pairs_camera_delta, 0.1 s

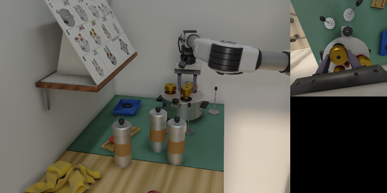R 185 -37 1327, 0 92 39, -98 -7 18, 52. Base. Camera 633, -1 -92 -38

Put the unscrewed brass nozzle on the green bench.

position x=+9 y=-15 z=-13 rotation rx=+0.1 ry=+10.6 rz=+4.4 grip=-10 | base forward=+0 left=+0 turn_left=+0.0
